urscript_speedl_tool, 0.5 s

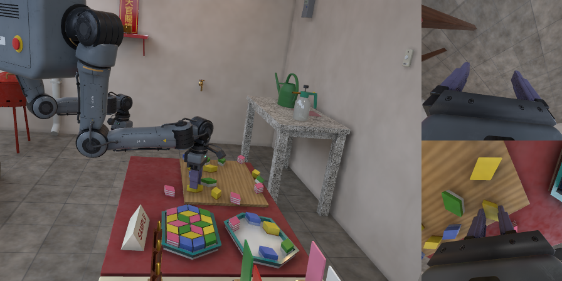R 1 536 1183, 0 100 0, -26 0 -97, 29. L -374 577 1644, 0 100 0, -83 0 56, 94. Base. Camera 1340, 3 30 95, 99 -11 0

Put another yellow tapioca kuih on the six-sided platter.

speedl(in_tool([0.045, 0.046, -0.067, 0.00, 0.00, 0.19]), a=5) # right
rq_move(186) # right
speedl(in_tool([0.000, 0.000, 0.000, 0.00, 0.00, 0.00]), a=5) # left
rq_move(0) # left
set_base([0.000, 0.000, 0.000])
